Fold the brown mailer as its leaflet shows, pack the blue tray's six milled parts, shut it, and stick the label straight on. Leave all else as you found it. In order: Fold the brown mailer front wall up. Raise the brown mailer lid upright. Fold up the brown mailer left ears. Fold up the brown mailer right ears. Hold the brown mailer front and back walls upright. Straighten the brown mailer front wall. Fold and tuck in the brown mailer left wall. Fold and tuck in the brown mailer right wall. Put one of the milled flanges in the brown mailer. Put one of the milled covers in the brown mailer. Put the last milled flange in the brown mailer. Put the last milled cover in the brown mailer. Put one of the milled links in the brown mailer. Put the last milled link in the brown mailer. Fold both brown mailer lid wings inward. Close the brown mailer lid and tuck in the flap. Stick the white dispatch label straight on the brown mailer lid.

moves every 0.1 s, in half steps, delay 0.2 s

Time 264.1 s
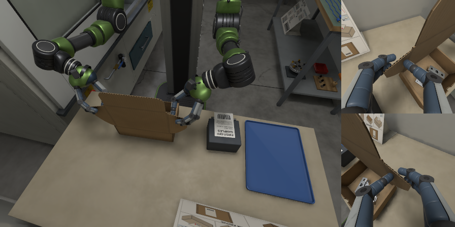C555 R429618339538562431412500452014t500482646i512507647m488518647e429594447 L500618326441562448433499574019t500520645i512488646m488480647e553597428

Rt500513495i500494496m500489496 Li500505500
Rt500512495i500493496m500491497 Li500505500
Rt500513494i500490495m500490496 Lt500495499i500503499m500505499
Rt500516492i500488493m500488495 Lt500484494i500510495m500513496
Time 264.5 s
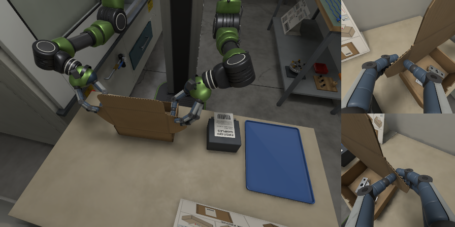C555 R429618339538562431412500452003t500488643i512503645m488513645e429594447 L500618326441562448433499574016t500520645i512494647m488479647e553597428

Rt500518491i500486492m500486494 Lt500475488i500517490m500521492
Rt500520490i500484491m500485494 Lt500479489m500518492
Rt500520489i500483490m500485493 Li500516491
Rt500521489i500482490m500484493 Lt500482490i500517490m500514494
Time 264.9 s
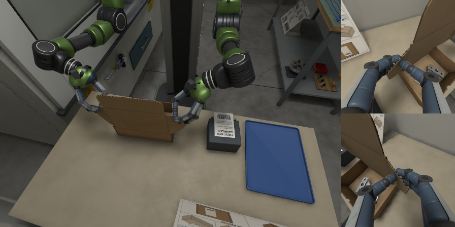C555 R429618339538562431412500452000t500490643i512502644m488511644e429594447 L500618326441562448433499575001t500510642i512497645m488487645e553597428

Lt500480490i500519490m500515494
Ri500482490
Lm500515494
hold
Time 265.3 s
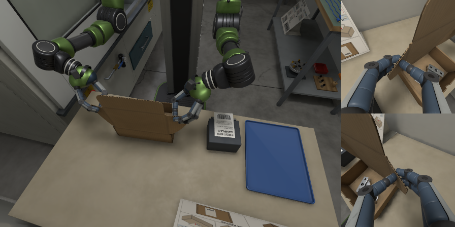C555 R429618339538562431412500452000t500490643i512502644m488510644e429594447 L499618326441562448434499575000t500510642i512498645m488489644e553597428

hold
R504498513505514503500 L502498512501486497500t500479489i500519489
R510496524508528504500 L499498523504474494500
R514496531510536505500i500481489 L498498532508468491500
R516496531509536503500 L496496533508466491500
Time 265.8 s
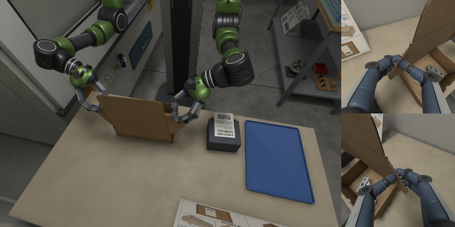C555 R429618340535563431410500456000t500490643i512502644m488510644e429595448 L499618327444563446431499572000t500510642i512498645m488489645e553597429

R519496525509534503500 L495496529508468493500i500519488m500516492
R519496519509532501500 L489496525507470496500
R522496516507532502500t500518491i500483490m500485493 L486498521507470496500
R523498513505532503500t500520490i500481489m500483492 L481498521505468496500
